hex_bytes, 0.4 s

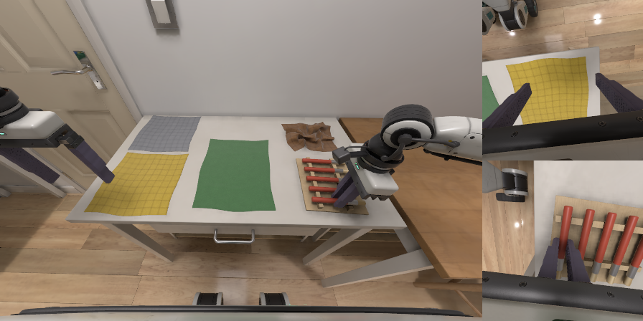R 284 426 228, 0 100 0, 8 0 100, 15. L -393 317 232, 0 100 0, -100 0 0, 128. Base. Head 0 48. Camera 1259, 0 74 67, 100 0 0

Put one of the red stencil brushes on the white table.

8F57FF6C281E81C7E3ED3800800800800800800000800800800800800
